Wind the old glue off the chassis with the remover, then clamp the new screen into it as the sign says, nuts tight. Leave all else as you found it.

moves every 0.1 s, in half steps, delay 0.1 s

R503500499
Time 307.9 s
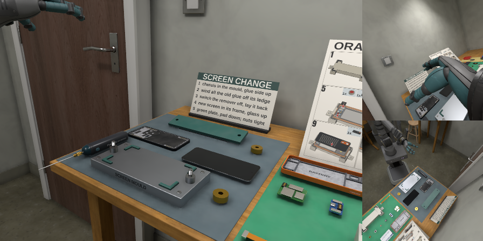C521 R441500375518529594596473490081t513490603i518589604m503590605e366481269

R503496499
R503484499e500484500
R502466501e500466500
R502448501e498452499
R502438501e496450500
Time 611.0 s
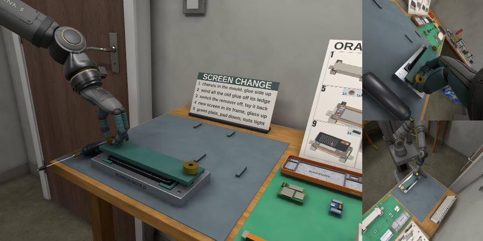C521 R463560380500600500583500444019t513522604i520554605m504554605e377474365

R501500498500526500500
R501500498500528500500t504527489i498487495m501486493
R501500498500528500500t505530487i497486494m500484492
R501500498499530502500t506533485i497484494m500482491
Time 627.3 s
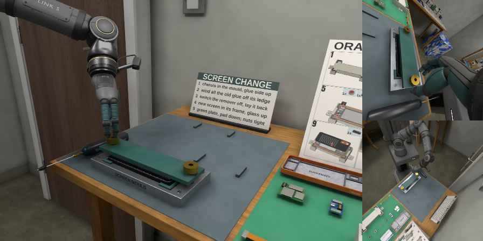C521 R462553381500600501522501402044t513511604i520567606m505567606e386482375

R498440495520500478500t500498500i500503500m500503500
R498442495524500474500t500494500i500507500m500507500
R498444495525500472500t500498500i500502500m500502500
R498446495525500472500t500493500i500507500m500507500
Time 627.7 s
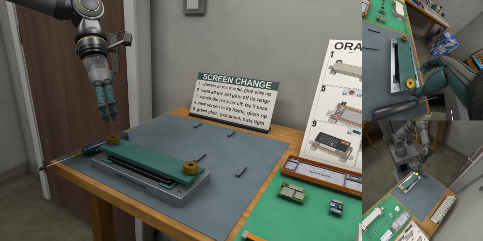C521 R462543381514598513523509403054t513506605i520573605m505573606e379476369

R497450497524500474500t500497500i500502500m500503500
R499456497523500477500t500493500i500506500m500507500
R499464497517500481500i500504500
R501478498509500489500
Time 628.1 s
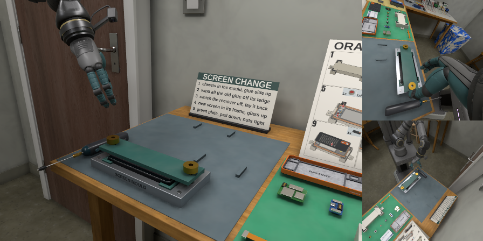C521 R462534381529592526525519405065t513501605i520578605m505578606e370473360

hold
hold
hold
hold
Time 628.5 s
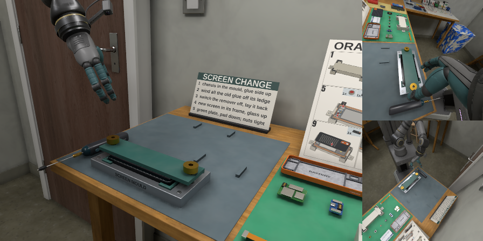C521 R462532381532590529526521406070t512498605i520580605m505581606e368473358

hold
hold
hold
hold
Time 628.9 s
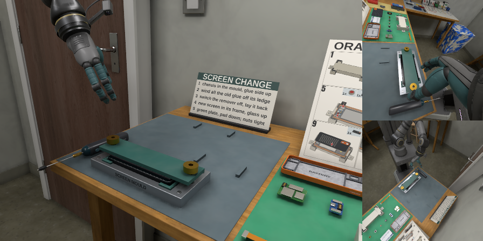C521 R462532381532590529526521406070t512498605i520580605m505581606e368473358

hold
hold
hold
hold
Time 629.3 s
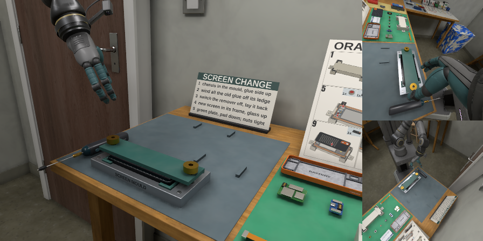C521 R462532381532590529526521406070t512498605i520580605m505581606e368473358

done
